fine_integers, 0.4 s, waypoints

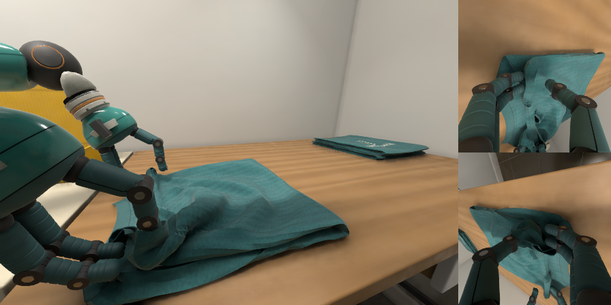R 329 103 49, 28 -47 -84, -20 82 -53, 33, tips 0 -26 146, 12 24 147, -12 25 147. L 523 170 49, 16 -50 -85, 26 -81 53, 34, tips 0 26 146, 12 -25 147, -12 -25 147. Base. Head 0 15. Camera 192 0 183, 97 0 -26, 0 -100 0
32932,10256,4943,-3934,27846,-7741,3311,0,-2564,14570,1151,2445,14655,-1151,2468,14663,52280,17008,4939,25587,3996,1066,3365,0,2592,14580,1152,-2497,14662,-1151,-2467,14685,0,0,0,-10,2634

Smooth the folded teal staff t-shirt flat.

32672,10986,5384,-3933,27842,-7742,3762,0,-2767,14567,1152,2699,14654,-1151,2711,14661,52036,17767,5414,25582,3992,1068,3729,0,2775,14571,1151,-2654,14659,-1152,-2655,14673,10,4,0,-15,2635
